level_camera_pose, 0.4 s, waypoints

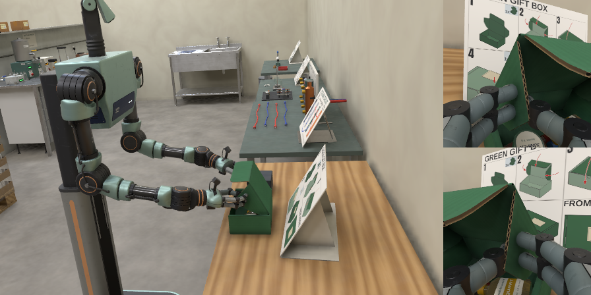R 28 668 1376, 93 20 31, 28 15 -95, 0, tips 0 -9 146, 12 7 146, -12 8 145. L 57 669 1591, 81 21 -54, -52 -15 -84, 0, tips 0 9 146, 12 -8 146, -12 -8 146. Base. Camera 1599, -2 32 95, 100 7 0
R507667594593520531528515405000t500500500i500500500m500500500 L514667648581521446448485416000t500500500i500500500m500500500 B500500500

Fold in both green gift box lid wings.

R504675595594505533533508406000t500519490i500485494m500485494 L511675647582506443443492418000t500480488i500513494m500515493
